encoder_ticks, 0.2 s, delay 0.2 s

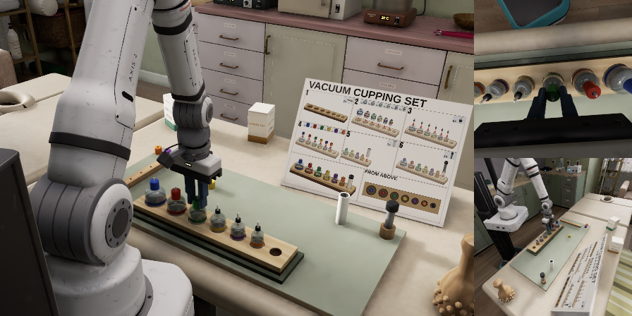R joints 5 30 130 -1 19 17, 450 -37 99, 1 0 -100, 37 93 0, 22. Torso joints 519. Base. Camera -394 -309 698, 86 18 -48, 21 -98 1
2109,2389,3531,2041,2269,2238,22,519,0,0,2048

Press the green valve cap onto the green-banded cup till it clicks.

2109,2391,3533,2042,2269,2235,0,517,0,0,2048
